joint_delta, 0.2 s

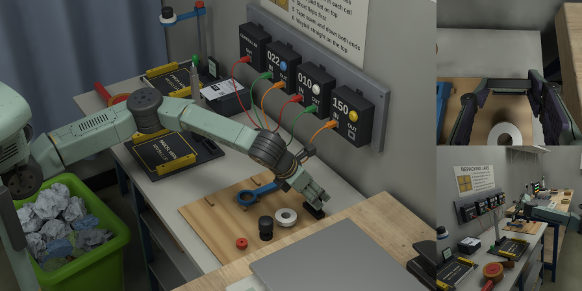R joints 19 99 91 72 114 81 -74, 713 -554 77, 54 -19 -82, -33 -94 0, 55. Torso joints 609. Camera -363 -1208 1165, 60 54 -60, 64 -77 -6

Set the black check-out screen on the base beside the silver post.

R499511491498491509508495
